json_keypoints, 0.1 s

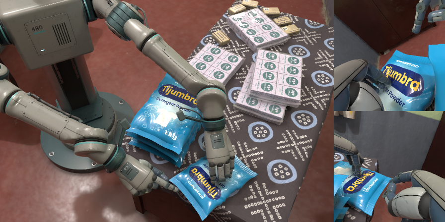R 728 127 54, 1 50 -86, 96 23 15, 0, tips 33 78 95, 29 110 116, 5 29 74, -8 26 68, -19 29 64. L 757 281 35, 6 -1 -100, -96 27 -6, 67, tips 10 -8 122, 19 -89 123, 3 -90 123, -12 -87 119, -28 -87 105. Camera 1057 4 822, -55 26 -79, 44 90 -1
{"right": {"points": [726.8, 66.8, 158.0, 718.7, 124.9, 52.8, 738.0, 129.5, 55.8], "thumb": [32.9, 77.7, 94.5], "index": [29.1, 110.4, 115.6], "middle": [5.1, 28.8, 74.0], "ring": [-8.1, 26.4, 67.9], "little": [-19.1, 28.7, 64.4]}, "left": {"points": [750.3, 282.0, 154.6, 715.3, 292.9, 32.4, 798.8, 269.8, 37.2], "thumb": [10.2, -7.6, 121.7], "index": [18.9, -88.7, 122.7], "middle": [3.0, -90.1, 122.8], "ring": [-12.2, -86.9, 119.2], "little": [-27.8, -86.9, 104.9]}}

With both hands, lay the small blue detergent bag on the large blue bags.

{"right": {"points": [728.0, 66.4, 156.7, 719.7, 124.5, 51.6, 739.0, 129.1, 54.5], "index": [29.2, 111.1, 115.3], "middle": [5.1, 28.8, 73.9], "ring": [-8.4, 26.4, 68.1], "little": [-18.1, 28.9, 64.5]}, "left": {"points": [751.6, 275.4, 155.2, 722.0, 284.1, 33.7, 790.6, 262.1, 36.8], "thumb": [15.4, -11.2, 121.7], "index": [20.9, -86.4, 122.6], "middle": [4.1, -89.4, 123.1], "ring": [-12.2, -85.0, 119.2], "little": [-27.8, -86.4, 105.5]}}
